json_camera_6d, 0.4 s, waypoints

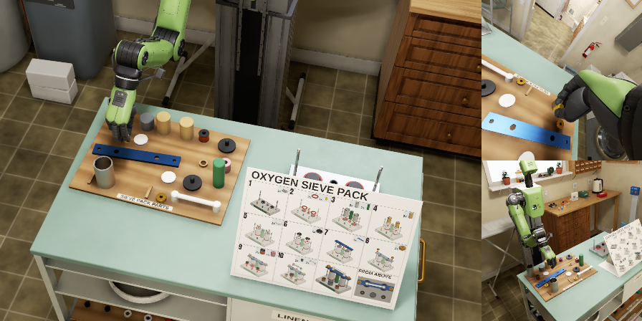R -310 -70 1786, -4 63 77, -32 73 -61, 6, tips 15 35 124, 23 56 125, 6 56 125, -10 43 56. Base. Camera 1500, 4 -63 -78
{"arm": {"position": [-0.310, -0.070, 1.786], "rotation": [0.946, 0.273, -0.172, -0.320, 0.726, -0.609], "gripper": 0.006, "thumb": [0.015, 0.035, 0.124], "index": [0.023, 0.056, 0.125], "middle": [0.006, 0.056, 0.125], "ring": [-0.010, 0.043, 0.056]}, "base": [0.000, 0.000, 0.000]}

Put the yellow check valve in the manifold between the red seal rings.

{"arm": {"position": [-0.309, -0.070, 1.786], "rotation": [0.946, 0.275, -0.171, -0.321, 0.726, -0.609], "gripper": 0.000, "thumb": [0.015, 0.041, 0.123], "index": [0.023, 0.053, 0.124], "middle": [0.006, 0.052, 0.123], "ring": [-0.010, 0.042, 0.057]}, "base": [0.000, 0.000, 0.167]}
